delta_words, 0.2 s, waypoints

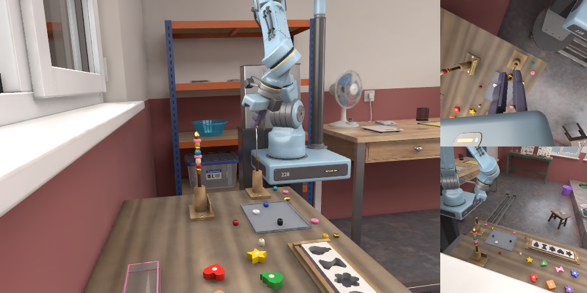R 104 113 919, -30 90 30, 70 0 72, 10. Camera 330, -1 19 98, 100 4 0

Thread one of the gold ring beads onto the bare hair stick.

R down 8 close 10
